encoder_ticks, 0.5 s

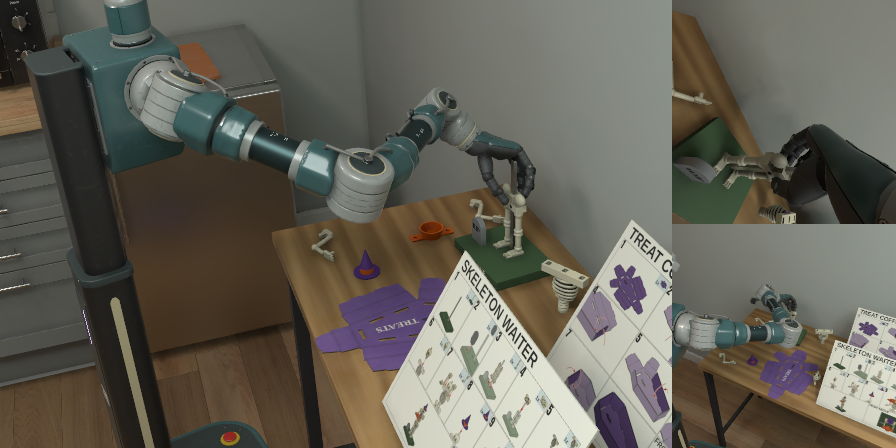R joints 60 48 -67 90 22 -79 36, 643 -329 962, -1 -54 -84, 100 -7 3, 24, tips 15 29 124, 20 68 125, 4 68 125, -12 62 122, -28 64 110. Torso joints 757. Base. Camera -353 -1643 1903, 36 78 -51, 88 -47 -8
2729,2594,1283,3067,2293,1145,2455,24,15,29,124,20,68,125,4,68,125,-12,62,122,-28,64,110,757,0,0,2048

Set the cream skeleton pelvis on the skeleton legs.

2738,2590,1287,3079,2297,1126,2452,35,15,21,124,20,71,125,4,72,125,-12,72,122,-28,73,110,757,0,0,2048
